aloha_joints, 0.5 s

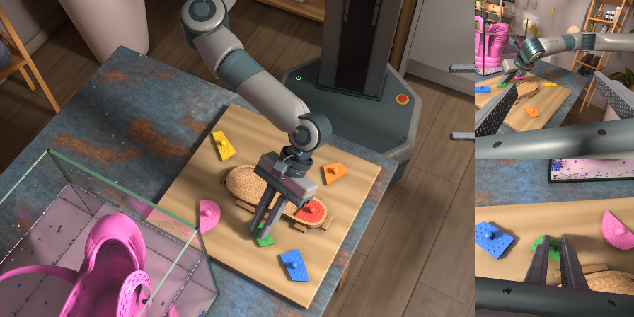R joints 79 9 -94 71 -137 82 96, 813 -62 45, 55 -27 -79, -45 -90 0, 17. L joints 15 58 -6 108 -42 62 -44, 531 269 260, 20 -98 -7, -90 -21 38, 128. Torso joints 644. Camera 1275 127 1124, -49 -23 -84, -32 95 -7
[0.263, 1.018, -0.109, 1.892, -0.737, 1.077, -0.774, 1.00, 1.371, 0.159, -1.647, 1.243, -2.395, 1.435, 1.670, 0.13, 0.644]

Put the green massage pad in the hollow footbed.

[0.263, 1.018, -0.109, 1.892, -0.737, 1.077, -0.774, 1.00, 1.419, 0.181, -1.624, 1.306, -2.360, 1.479, 1.646, 0.00, 0.644]
